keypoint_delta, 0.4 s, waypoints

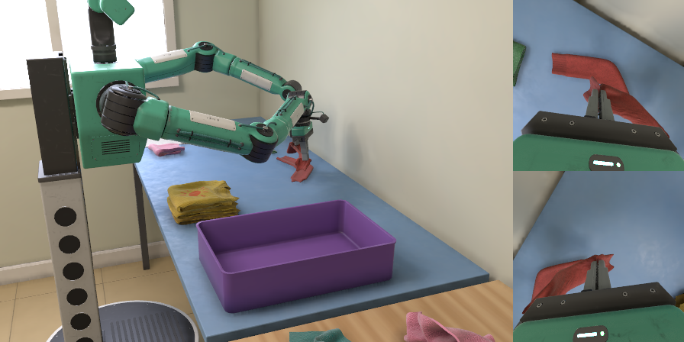R 169 628 1873, 12 99 -5, -36 -1 -93, 2. L 146 625 2056, 11 99 8, 58 0 -82, 3. Base. Camera 740, -1 34 94, 100 2 0

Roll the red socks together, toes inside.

R499500549500500498504500506 L489500552499500499505500493 B500500500
